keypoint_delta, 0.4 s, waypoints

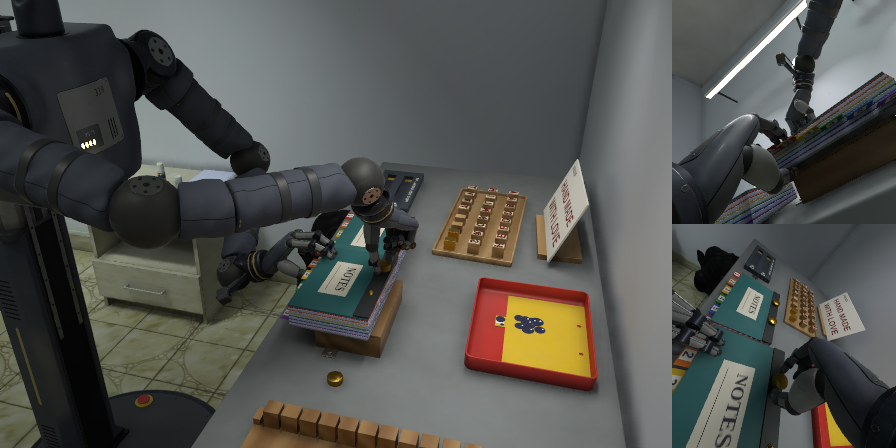R 76 543 925, -1 100 0, 56 0 83, 16, tips 15 25 124, 15 68 126, 7 45 71, -10 40 63, -22 40 57. L -25 585 989, 93 19 -30, -18 98 6, 35, tips 16 -23 124, 24 -73 125, 7 -72 124, -10 -43 56, -22 -42 51. Base. Camera 1433, -1 45 89, 100 2 0

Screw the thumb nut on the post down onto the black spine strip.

R500500500512500513488500490t500505500i500494500m500499503r500500502l500499503 L501499499503487499498516501t506450472i497526492m499522492r500500500l501501501 B500500500
